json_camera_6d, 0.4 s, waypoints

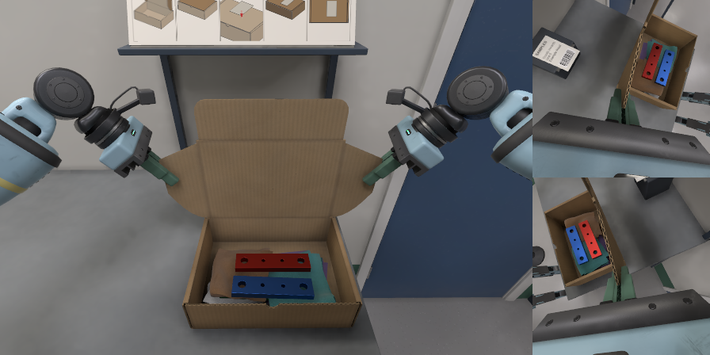R 207 -1 516, -55 60 58, 20 -58 79, 3. L -187 0 512, 56 59 59, 21 58 -79, 3. Base. Head 0 36. Camera 510, 0 -81 -59
{"right": {"position": [0.207, -0.001, 0.516], "rotation": [-0.808, -0.554, -0.200, 0.200, -0.577, 0.792], "gripper": 0.003}, "left": {"position": [-0.187, 0.000, 0.512], "rotation": [0.801, -0.565, -0.198, 0.215, 0.580, -0.786], "gripper": 0.003}, "base": [0.000, 0.000, 0.000], "head": [0.000, 0.627]}

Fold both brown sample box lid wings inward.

{"right": {"position": [0.202, 0.006, 0.505], "rotation": [-0.750, -0.657, -0.072, 0.402, -0.540, 0.740], "gripper": 0.004}, "left": {"position": [-0.181, 0.007, 0.502], "rotation": [0.746, -0.663, -0.063, 0.417, 0.539, -0.732], "gripper": 0.005}, "base": [0.000, 0.000, 0.000], "head": [0.000, 0.627]}
